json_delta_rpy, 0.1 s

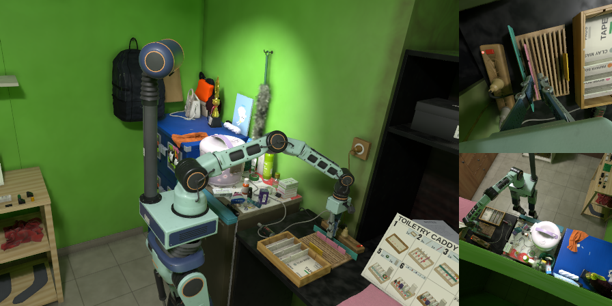R 638 -242 27, -2 0 -100, -100 -5 2, 12. Base. Camera -542 -1033 920, 54 75 -38, 83 -55 8

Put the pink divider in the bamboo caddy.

{"arm": {"position": {"x": 1.8, "y": -0.6, "z": -5.9}}}
